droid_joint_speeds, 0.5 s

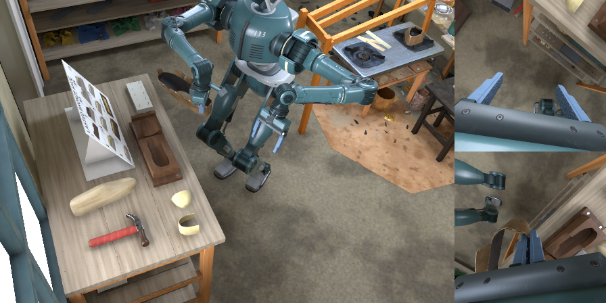R joints 100 -2 -86 66 -80 98 -49, 469 73 212, -5 -1 -100, 88 47 -5, 3. L joints 131 81 -123 125 -94 77 41, 413 341 188, 35 -2 -94, -4 -100 0, 95. Torso joints 353. Base. Camera 1422 896 1476, -52 -37 -77, -64 76 7

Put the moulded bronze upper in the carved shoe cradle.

[0.00, 0.00, 0.00, 0.00, 0.00, 0.00, 0.00, 1.00, 0.00, 0.00, 0.00, 0.00, 0.00, 0.00, 0.00, 0.14, 0.000, 0.134, 0.162, -0.304]
